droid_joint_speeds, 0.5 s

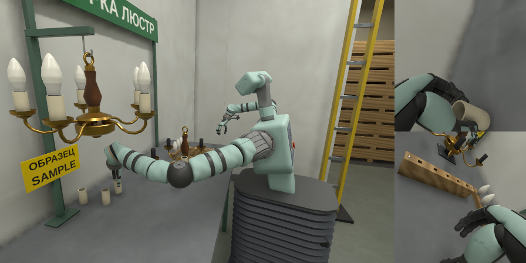R joints 75 110 -72 97 161 -70 -50, 462 -439 121, 0 0 -100, 50 87 0, 46, tips 13 10 105, 20 68 105, 5 68 106. L joints 60 67 -29 64 111 -77 -8, 650 421 54, 0 0 -100, -86 50 0, 24, tips 13 -20 105, 20 -56 105, 6 -57 105. Torso joints 154. Base. Camera -30 991 498, 43 -87 -24, -89 -45 2

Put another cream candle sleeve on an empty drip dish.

[0.00, 0.00, 0.00, 0.00, 0.00, 0.00, 0.00, 0.43, 0.000, 0.000, 0.000, 0.000, 0.000, 0.000, 0.000, 0.000, 0.000, 0.05, 0.03, 0.00, 0.01, 0.03, -0.07, 0.05, 0.89, 0.000, 0.005, 0.000, 0.002, -0.003, 0.001, 0.000, 0.000, 0.000, 0.000, 0.000, 0.000, 0.000]
